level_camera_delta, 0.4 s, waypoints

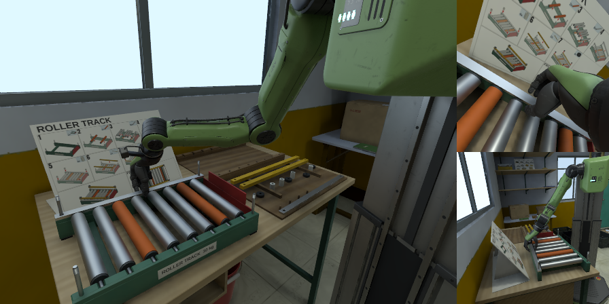R -252 372 652, 3 100 -5, -62 6 78, 29, tips 15 25 124, 24 69 126, 7 69 125, -10 41 64. Base. Camera 445, 1 34 94, 100 -4 0

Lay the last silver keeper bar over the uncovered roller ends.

R500488500501500500499t500500500i500501500m500500500r500500501 B500500500
